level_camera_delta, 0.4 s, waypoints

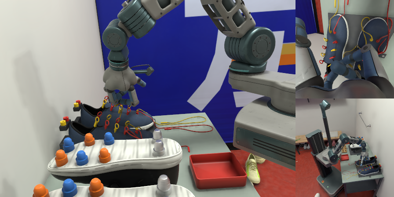R -112 291 746, -9 94 34, -61 22 -76, 83, tips 0 -126 136, 7 0 132, 0 -24 98, -7 0 132. Base. Camera 433, -2 34 94, 100 7 0

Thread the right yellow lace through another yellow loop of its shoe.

R500526472503473503501t500500500i494500495m500500500r505500496 B500500500
